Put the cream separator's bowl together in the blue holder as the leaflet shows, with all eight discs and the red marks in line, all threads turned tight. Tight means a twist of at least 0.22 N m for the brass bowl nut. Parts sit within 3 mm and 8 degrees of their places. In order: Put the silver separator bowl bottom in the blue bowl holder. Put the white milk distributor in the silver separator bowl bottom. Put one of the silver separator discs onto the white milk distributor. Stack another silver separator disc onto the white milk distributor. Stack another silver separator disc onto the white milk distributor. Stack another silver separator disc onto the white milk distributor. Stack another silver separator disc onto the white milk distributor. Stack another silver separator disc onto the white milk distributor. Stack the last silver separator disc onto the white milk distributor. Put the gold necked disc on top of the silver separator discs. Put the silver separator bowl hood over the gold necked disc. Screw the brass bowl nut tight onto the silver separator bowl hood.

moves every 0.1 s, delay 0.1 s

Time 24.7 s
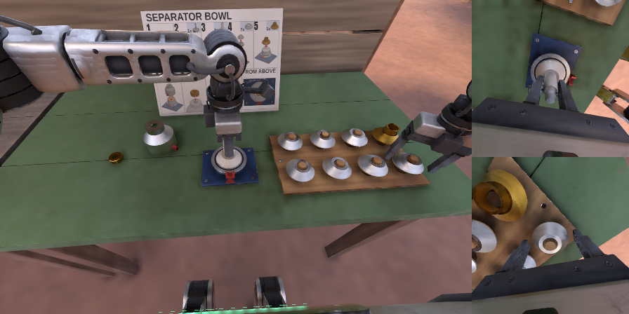C551 R610596323500600500589500455071e627526255 L494586326500600500512500401038e426524304 E497552

hold
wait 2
R499490500 L500491500500499500500
R496479500 L500481500500497500500
R482472500 L500472500500491500500
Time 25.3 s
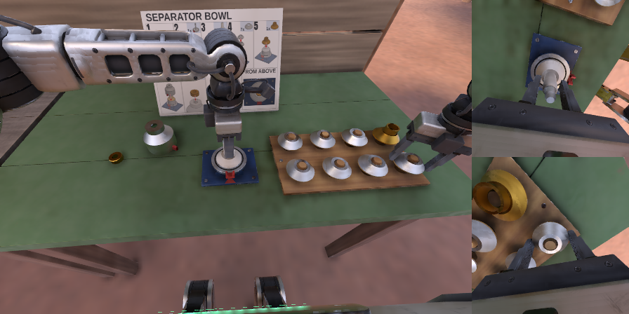C551 R610594323500600500589500455068e627526254 L494585326500600500512500401038e426524304 E497552

R467472501 L499468500500486500539
R455478502 L494472503500483500500
R449486502 L487480505500482500500
R447491501 L478489509500482500500
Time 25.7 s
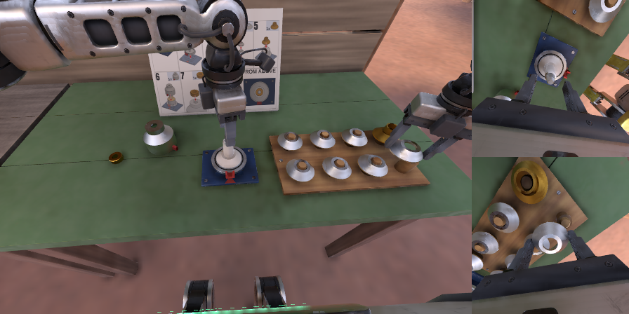C551 R598583324500600500589500455068e626524257 L493572327500600500530500405067e425518303 E497552

R447493501e489488527 L471496512500483500500
R447493501e486486530 L465502515500483500500
R447492502e483488532 L462506516500482500500
R446492502 L462508515500482500500e477500490
